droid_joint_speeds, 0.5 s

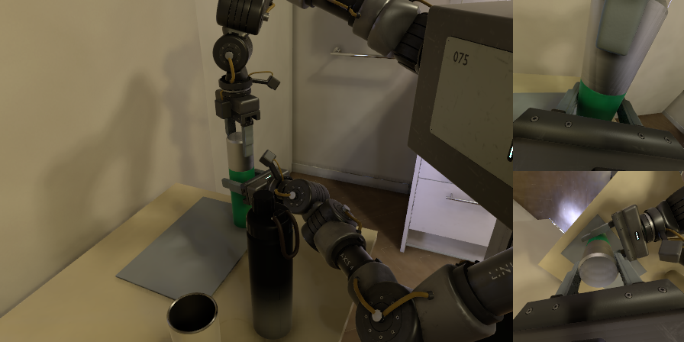R joints 122 43 -120 120 -72 16 140, 461 -305 217, 0 0 -100, -39 92 0, 59. L joints 38 -12 -84 82 20 -31 -148, 470 -318 127, 58 -80 -14, -81 -58 0, 59. Torso joints 670. Base. Camera 541 475 580, -13 -87 -48, -98 17 -4

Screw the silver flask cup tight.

[0.00, 0.00, 0.00, -0.01, 0.00, 0.01, 0.17, 0.55, 0.00, 0.00, 0.00, 0.00, 0.00, 0.00, 0.00, 0.55, 0.000, 0.000, 0.000, 0.000]
